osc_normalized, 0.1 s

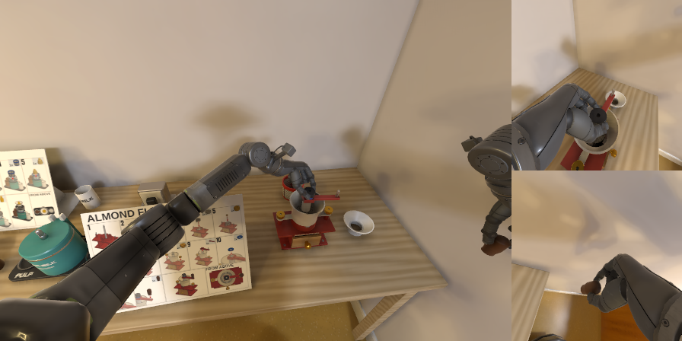R 443 -415 302, -15 0 -99, 0 -100 0, 13, tips 15 27 124, 15 65 125, 6 45 63, -10 43 56, -22 41 51. L 579 -31 224, -27 -58 -77, -91 42 0, 16, tips 19 -26 124, 16 -68 125, 7 -45 63, -10 -41 56, -22 -41 51. Base. Camera 82 18 692, 75 19 -63, 24 -97 0

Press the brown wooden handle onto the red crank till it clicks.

[-0.002, 0.000, 0.001, 0.000, 0.000, 0.000, 1.00, 0.000, 0.000, 0.000, 0.000, 0.000, 0.000, 0.000, 0.000, 0.000, 0.000, 0.000, 0.000, 0.000, 0.000, 0.000, -0.005, 0.002, 0.002, -0.002, 0.000, -0.007, 1.00, 0.004, -0.028, -0.020, 0.006, 0.031, -0.024, 0.000, 0.000, 0.000, 0.000, 0.000, 0.000, 0.000, 0.000, 0.000, -0.001, 0.000, -0.002]
